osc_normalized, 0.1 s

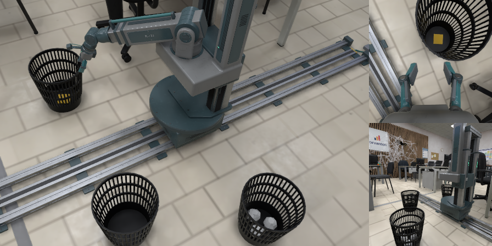R 465 -378 385, 31 -24 -92, -34 -93 13, 61. Base. Camera 860 1102 1772, -38 -49 -78, -85 52 9

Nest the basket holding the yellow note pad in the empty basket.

[0.126, -0.022, -0.008, 0.000, 0.001, 0.029, -0.27, 0.000, 0.000, 0.000]
